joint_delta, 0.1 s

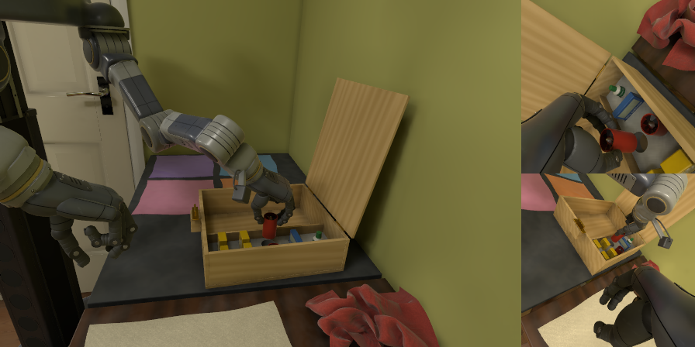R joints 84 31 -42 117 69 -115 -44, 334 -330 183, 0 0 -100, 71 70 0, 23, tips 16 28 125, 24 66 125, 7 66 125, -10 41 66, -21 39 59. L joints -37 58 -16 40 -27 -92 54, 575 -81 106, -7 29 -96, -96 -26 -1, 26, tips 15 -26 124, 23 -67 125, 6 -66 125, -11 -43 56, -22 -42 51. Torso joints 563. Base. Camera 579 -656 469, -5 91 -40, 100 8 5

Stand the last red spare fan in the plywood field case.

R500500500500500500500501t500500500r500500500l500500500 L502492502507502507504485t500489497i499505498m500505498r500500500l501501500 B500500500
